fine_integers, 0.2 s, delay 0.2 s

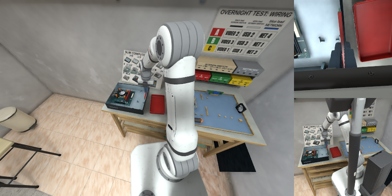R 539 80 981, -1 -1 -100, -33 -95 1, 5. Base. Camera 0 141 1536, 64 -8 -76, -12 -99 0
53946,8037,98075,30882,-5184,-151,495,0,0,0

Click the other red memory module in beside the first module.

57412,17414,97250,30946,-5186,-126,0,0,-3,-1
